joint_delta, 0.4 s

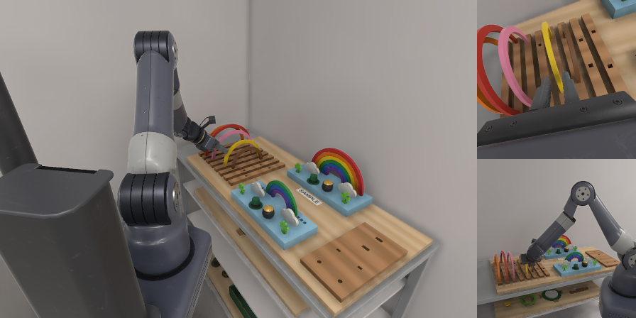R joints -12 48 92 100 -43 125, 607 -37 111, 51 -58 -64, -75 -66 0, 22. Torso joints 533. Base. Camera -393 -279 640, 86 15 -49, 17 -99 -1

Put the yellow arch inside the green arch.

R521529476480514505500
